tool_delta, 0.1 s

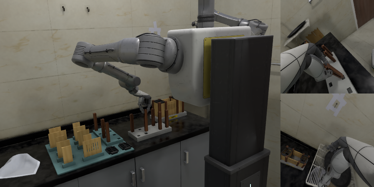R 370 114 1668, 0 100 0, -39 0 92, 104, tips 9 -10 133, 25 112 135, 7 113 135, -11 113 131. L 7 467 1360, 0 100 0, -86 0 -51, 5, tips 16 -35 134, 17 -63 135, 7 -49 67, -12 -47 60. Base. Camera 647, -1 25 97, 100 5 0

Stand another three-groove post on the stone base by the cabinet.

R500500500 L500501507500500500495t501486496i502513496m500500500r500500500 B500500500
